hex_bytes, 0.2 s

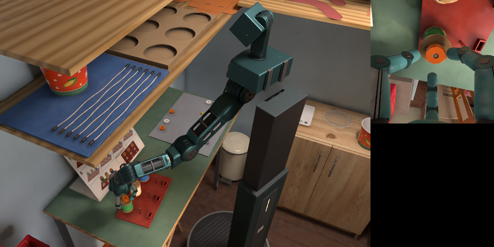R -268 1237 883, 0 100 0, 77 0 -63, 47, tips 0 -31 152, 30 17 153, -26 15 152. Base. Camera 2223, 1 66 75, 100 -1 0

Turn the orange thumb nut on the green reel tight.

8F58AA809800800800B2F8008008007EA7F17F98008008007FE800804
